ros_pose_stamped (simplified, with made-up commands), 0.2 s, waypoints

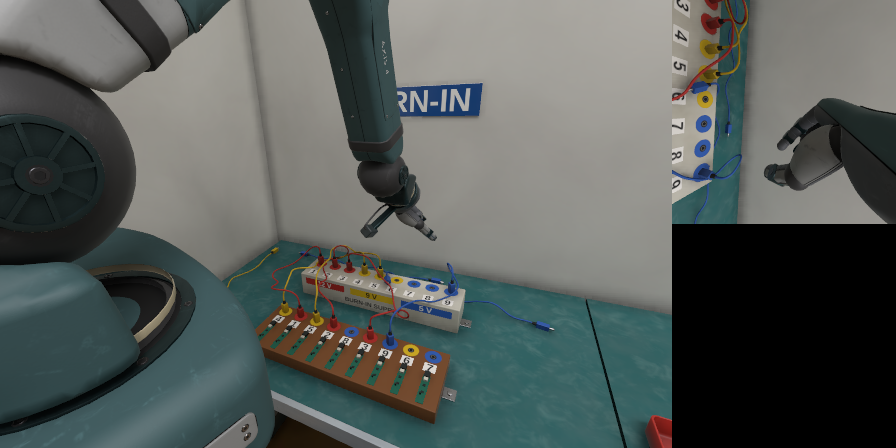R 642 86 208, 52 -41 -75, 63 78 1, 13, tips 15 27 124, 16 66 125, 6 44 74. Base. Camera 62 -236 508, 64 66 -39, 70 -71 -6
pose: {position: {x: 0.6416, y: 0.0857, z: 0.2079}, orientation: {x: 0.313, y: 0.883, z: -0.114, w: 0.332}}
gripper: {position: 0.0132}
thumb: {thumb_x: 0.0148, thumb_y: 0.0268, thumb_z: 0.1243}
index: {index_x: 0.0155, index_y: 0.0664, index_z: 0.1253}
middle: {middle_x: 0.0061, middle_y: 0.0435, middle_z: 0.0743}
base: {forward: 0.0000, left: 0.0000, turn_left: 0.000}

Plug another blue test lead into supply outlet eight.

pose: {position: {x: 0.6597, y: 0.0505, z: 0.2260}, orientation: {x: 0.324, y: 0.869, z: -0.127, w: 0.351}}
gripper: {position: 0.0134}
thumb: {thumb_x: 0.0149, thumb_y: 0.0266, thumb_z: 0.1243}
index: {index_x: 0.0154, index_y: 0.0667, index_z: 0.1253}
middle: {middle_x: 0.0061, middle_y: 0.0435, middle_z: 0.0737}
